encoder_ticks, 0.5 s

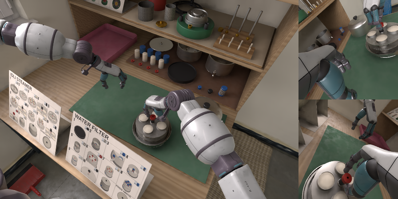R joints 89 46 -77 107 87 -56 -23, 647 -46 165, 0 0 -100, 21 98 0, 16, tips 11 32 153, 35 82 155, 9 56 83. L joints 126 63 -122 113 81 -32 10, 674 244 187, 0 0 -100, -73 68 0, 63, tips 21 -16 153, 34 -100 155, 9 -100 155. Torso joints 484. Base. Camera 201 -303 926, 53 34 -77, 58 -82 3
3059,2566,1171,3267,3035,1414,1791,16,11,32,153,35,82,155,9,56,83,3482,2761,658,3328,2972,1679,2163,63,21,-16,153,34,-100,155,9,-100,155,484,0,0,2048

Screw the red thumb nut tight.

3059,2566,1171,3267,3035,1414,1791,0,13,49,153,36,64,153,9,56,86,3482,2761,658,3328,2972,1679,2163,64,21,-16,153,34,-100,155,9,-99,155,484,0,0,2048
